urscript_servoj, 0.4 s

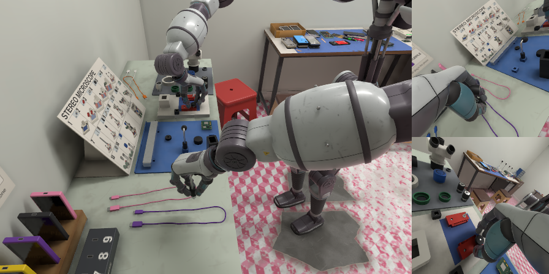R joints 90 34 -106 78 101 -99 -155, 629 -239 860, 0 0 -100, -94 -34 0, 31, tips 21 32 153, 34 83 155, 9 84 154. L joints 101 49 -117 84 98 -25 -9, 778 271 913, 0 0 -100, -78 63 0, 5, tips 22 -44 152, 34 -67 154, 9 -71 153. Torso joints 547. Base. Camera 881 694 1478, -24 -72 -65, -95 32 -1
servoj([1.5759, 0.5889, -1.8555, 1.3596, 1.7610, -1.7309, -2.7095]) # right
rq_move(188) # right
set_thumb([0.021, 0.032, 0.153]) # right
set_index([0.034, 0.083, 0.155]) # right
set_middle([0.009, 0.084, 0.154]) # right
servoj([1.7682, 0.8599, -2.0505, 1.4747, 1.7173, -0.4400, -0.1508]) # left
rq_move(245) # left
set_thumb([0.022, -0.044, 0.152]) # left
set_index([0.034, -0.067, 0.154]) # left
set_middle([0.009, -0.071, 0.153]) # left
set_torso([0.547])
set_base([0.000, 0.000, 0.0000])

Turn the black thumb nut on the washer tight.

servoj([1.5890, 0.5834, -1.8779, 1.3689, 1.7504, -1.7282, -2.7435]) # right
rq_move(217) # right
set_thumb([0.021, 0.040, 0.153]) # right
set_index([0.034, 0.076, 0.155]) # right
set_middle([0.009, 0.077, 0.154]) # right
servoj([1.7690, 0.8602, -2.0506, 1.4754, 1.7168, -0.4403, -0.1500]) # left
rq_move(255) # left
set_thumb([0.026, -0.068, 0.143]) # left
set_index([0.031, -0.054, 0.148]) # left
set_middle([0.008, -0.059, 0.147]) # left
set_base([0.000, 0.000, 0.0001])
